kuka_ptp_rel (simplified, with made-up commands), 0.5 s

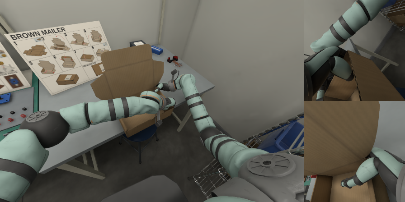R joints 34 27 10 86 111 -99 82, 555 -201 864, -21 97 -16, 83 9 -55, 62, tips 12 2 105, 18 77 106, 4 76 105. L joints 89 5 -79 78 58 -44 29, 445 -266 835, 28 -19 -94, -10 97 -22, 12, tips 13 -27 103, 19 -51 104, 3 -51 103. Torso joints 183. Base. Head -22 40. Camera 176 -34 1295, 57 -29 -77, -37 -93 7

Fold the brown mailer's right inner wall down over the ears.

R: GRIP(61.4)
L: PTP_REL {A1 0.34, A2 0.17, A3 0.17, A4 0.19, A5 0.45, A6 -0.23, A7 -0.02}
L: GRIP(0.0)
L: SET_thumb({thumb_x -0.5, thumb_y -2.6, thumb_z -0.2})
L: SET_index({index_x -0.5, index_y 4.1, index_z -0.9})
L: SET_middle({middle_x 0.3, middle_y 3.8, middle_z -1.0})
